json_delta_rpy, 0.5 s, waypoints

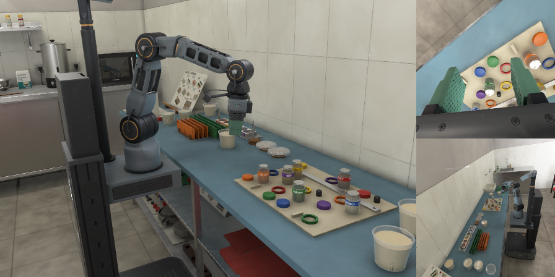R 287 -341 1066, -10 5 -99, 45 89 0, 62. Base. Camera -286 -1329 1390, 41 86 -30, 89 -44 -4

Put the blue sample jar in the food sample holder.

{"arm": {"position": {"x": 39.8, "y": -32.9, "z": -12.8}, "rotation": {"roll": 3.8, "pitch": 6.6, "yaw": -32.1}}}
